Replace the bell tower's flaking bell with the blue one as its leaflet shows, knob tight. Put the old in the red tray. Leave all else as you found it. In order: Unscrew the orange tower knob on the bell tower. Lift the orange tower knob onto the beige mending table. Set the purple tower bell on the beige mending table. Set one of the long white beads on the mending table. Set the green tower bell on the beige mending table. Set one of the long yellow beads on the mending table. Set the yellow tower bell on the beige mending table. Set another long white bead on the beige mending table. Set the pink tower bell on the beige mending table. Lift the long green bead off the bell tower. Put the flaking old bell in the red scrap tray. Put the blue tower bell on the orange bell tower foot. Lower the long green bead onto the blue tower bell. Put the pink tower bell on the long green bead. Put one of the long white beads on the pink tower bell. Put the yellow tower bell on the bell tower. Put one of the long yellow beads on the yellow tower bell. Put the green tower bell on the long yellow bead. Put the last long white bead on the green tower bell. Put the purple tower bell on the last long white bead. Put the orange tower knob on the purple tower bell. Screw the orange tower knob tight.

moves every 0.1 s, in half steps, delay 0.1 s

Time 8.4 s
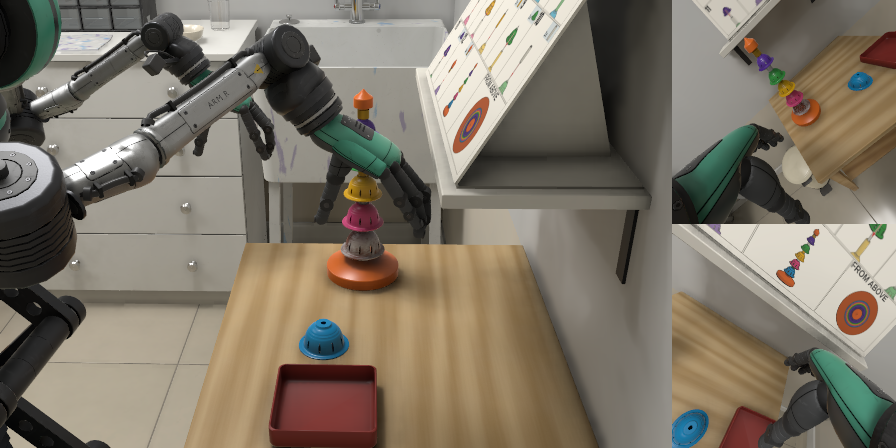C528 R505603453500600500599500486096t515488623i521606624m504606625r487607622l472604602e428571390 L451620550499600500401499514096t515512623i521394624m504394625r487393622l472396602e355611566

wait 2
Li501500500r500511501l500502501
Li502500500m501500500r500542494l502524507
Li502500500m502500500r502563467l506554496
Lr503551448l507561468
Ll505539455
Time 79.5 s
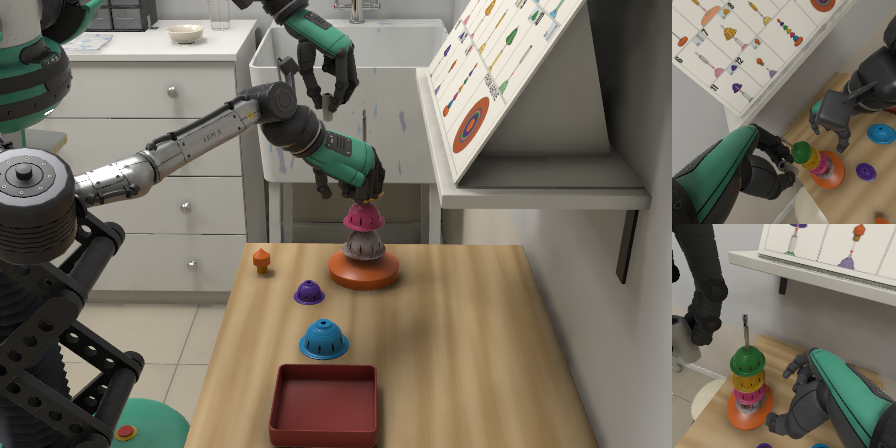C528 R502617508502590544600500496036t515512624i515582625m507544575r490540566l478539559e417586427 L491596531500600500405500532007t515465625i524441625m506443625r490457556l478458551e435541619

R522468545e535486536 L456594517502504501500
R514488554 L455594519500504500500
R505502555 L455594519500504500500
R500506545 L456594517500504500500e493540515
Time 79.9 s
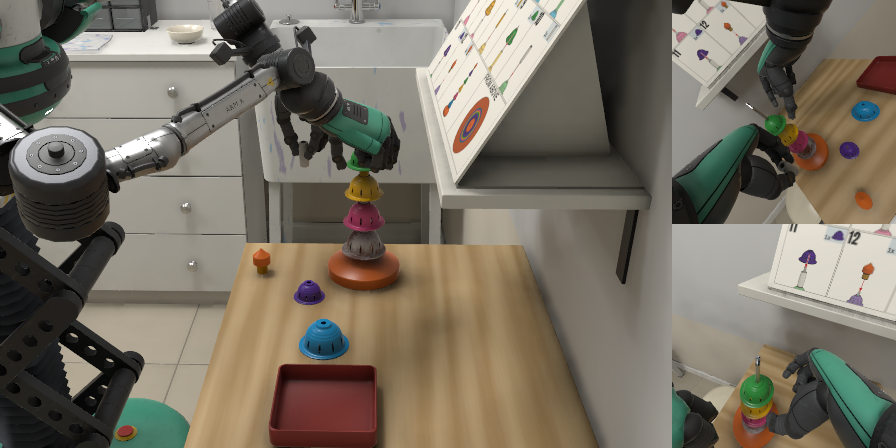C528 R506610517501590544600500496036t515512624i515582625m507544575r490540566l478539559e424583434 L481617535500600500406500535007t515465625i524441625m506443625r490457556l478458551e434550624

R500504534 L456592517e492540512
R500502518 L456592514500502500500e492542512
L458590514500504500500
L472584510
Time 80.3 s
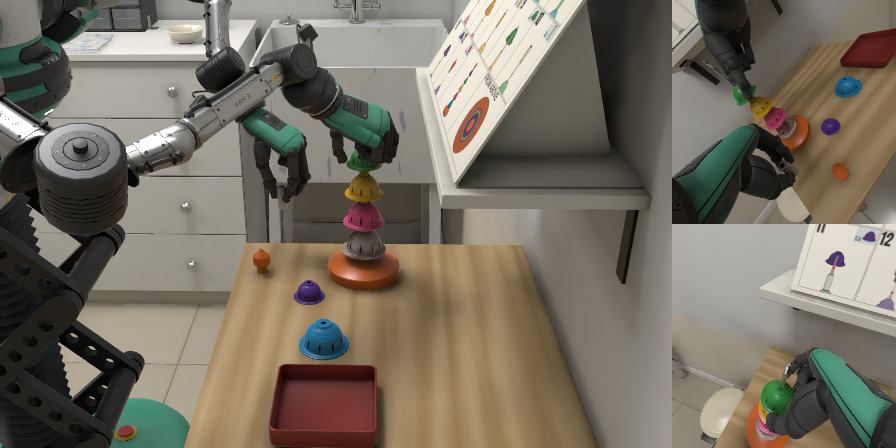C528 R507611524502590544600500496036t515512624i515582625m507544575r490540566l478539559e427584439 L471637539500600500407500537007t515465625i524441625m506443625r490457556l478458551e432559627

L485574505
L493558502
L497540500e501518496
L500520500e501506498
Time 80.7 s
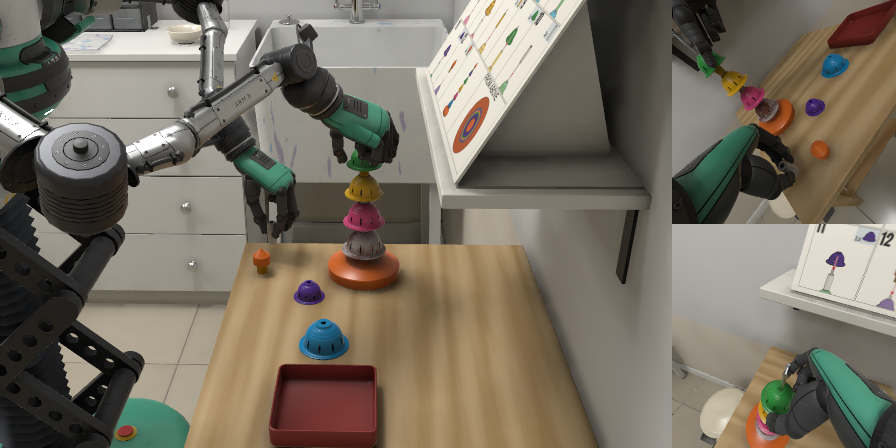C528 R507611524502590544600500496036t515512624i515582625m507544575r490540566l478539559e427584439 L467654541500600501407500538007t515465625i524441625m506443625r490457556l478458551e431568626

Le501500498
hold
hold
hold
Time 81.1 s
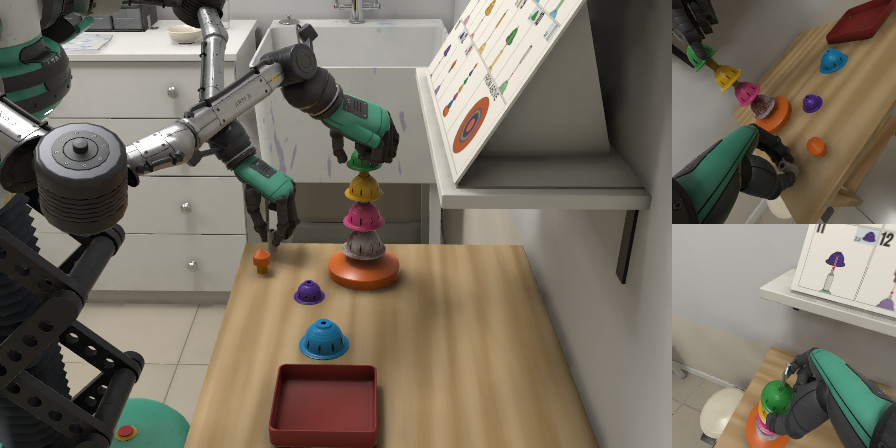C528 R507611524502590544600500496036t515512624i515582625m507544575r490540566l478539559e427584439 L467656541500600500407500538007t515465625i524441625m506443625r490457556l478458551e431569626

Rt500503500i500497500 L500506500
Rt500505500i500495500 L500514500
Ri500495500 L500514500
Rt500504500i500495500 L500510500t500490497i499505498m500503499
Rt500504500i500496500 Lt500497499i500502499m500501499
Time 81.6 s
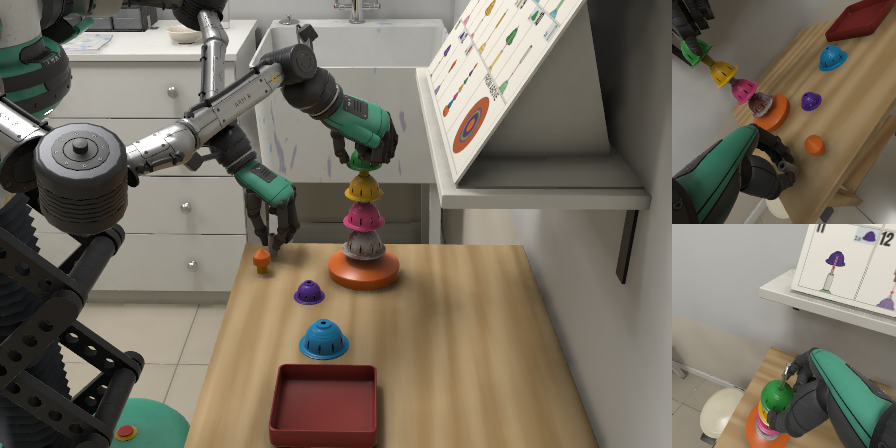C528 R507611524502590544600500496030t515516624i515578625m507544575r490540566l478539559e427584439 L467658541500600500407500538007t515465625i524441625m506443625r490457556l478458551e432571625

Rt500504500i500496500 Lt500501500i500499500m500499500
Rt500504500i500496500 Lt500501500i500499500m500499500
Rt500500499i500500501 Lt500502500i500498500m500498500
Rt500504499i500496499m500500499 Lt500502500i500498500m500497500
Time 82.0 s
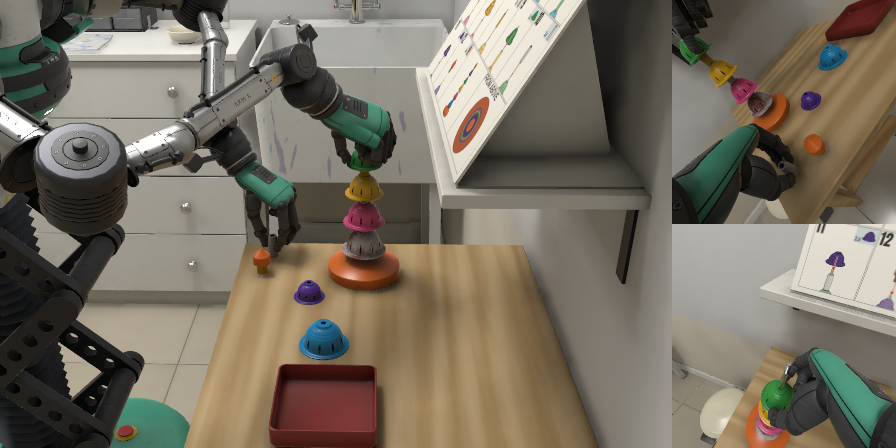C528 R507611524502590544600500496025t515519625i515574625m507544575r490540566l478539559e427584439 L467659541500600500407500538010t515466625i524440625m506442625r490457556l478458551e432571625

Rt500509498i501491498m500500497r500500498l501500498 Lt500506500i500494500m500494500r500501501l500501501
Rt500511499i501489498r500500497 L500500500t500507500i500494500m500492501r500501502l500500503
Rm500500497l501500497 Lr500502506l500501503
Rt501512498i501489498m500500497r500500497 Lr500501504l501502506
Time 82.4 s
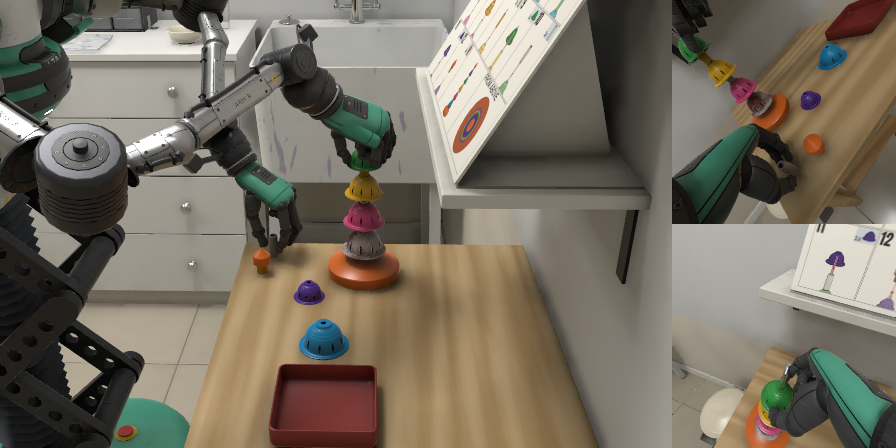C528 R507611524502590544600500496024t515520624i515573625m507544572r490540564l479539558e427584439 L467659541500600500407500538021t515471625i524434625m506436625r490458557l478459552e432571625

Rm500500497r500500497l501500498 Lr500501507
Rt501511498m500500497l500500498 Lr500501505l500500503
R500498500m500500497r500500497l500500498 L500498500r500501503l500500502
R500484500 L500484500r500500502
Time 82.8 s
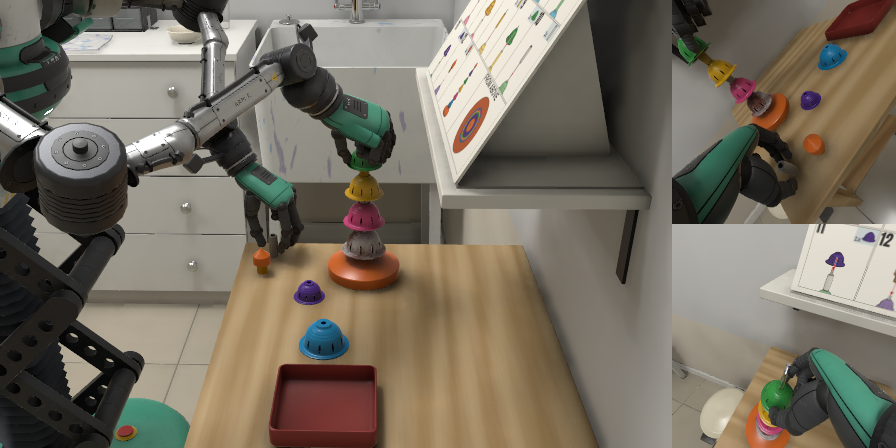C528 R507611524502590544600500496023t515520624i515573625m507544569r490540561l479539555e427584439 L467659541500600500407500538026t515474625i524433625m506432626r490459564l479461558e432571625

R502466501m500500497r500501497l500501498 L500466500r500500501
R500440503 L507444501497500500500e497464516
R500420500m500500497l500501498 L521428503493500502500
R500408500 L546424502488498505500
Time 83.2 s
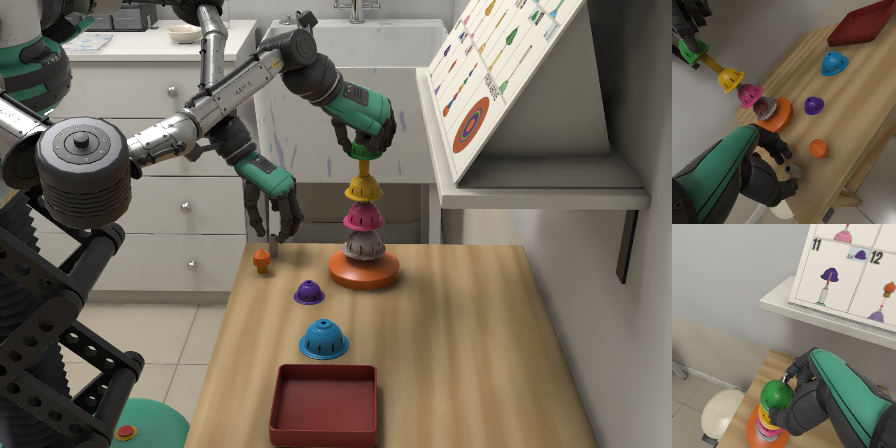C528 R507604524502590544600500496023t515520624i515572625m507544565r490540558l478540553e428582439 L468652541500600500407500538027t515474625i524433625m506432626r490460566l478461559e431567627

R500408497m500501498r500501499l500501499e516456503 L567426505483496507500
R491420474 L577428506481496507500
R481438446 L578428504479496509500
R473460424r499502499 L575428502479494509500
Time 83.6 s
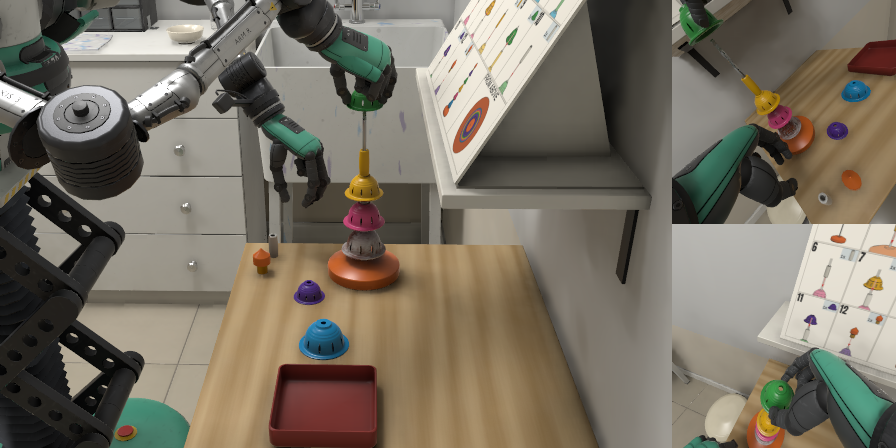C528 R506585522502590544600500496023t515520624i515572625m507545563r490541557l478541551e430573438 L481636541496599488407500536027t515474625i524433625m506432626r490460566l478461559e429559630

R473486413 L575426502481494507500e505470494
R479532423 L577428503481496507500e507476492
R492572445 L574432501481496507500e510482485
R501594469 L560450483483496504500
